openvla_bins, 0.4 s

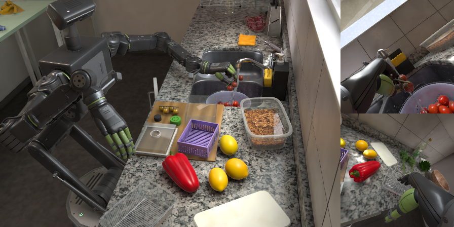R -154 93 1059, 9 81 58, 68 38 -63, 96, tips 15 -12 123, 21 106 124, 4 106 125, -13 107 122, -28 104 102. L 299 -145 1596, 73 68 9, -53 48 70, 5, tips 15 -32 124, 16 -59 125, 7 -44 66, -10 -42 58, -21 -41 52. Base. Camera 859, -8 -81 -58

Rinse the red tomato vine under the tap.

128 128 128 128 128 128 255 128 128 128 128 128 128 128 128 128 128 128 128 128 128 128 121 135 120 128 128 128 0 128 128 128 128 128 128 128 128 128 128 128 128 128 128 128 128 128 128
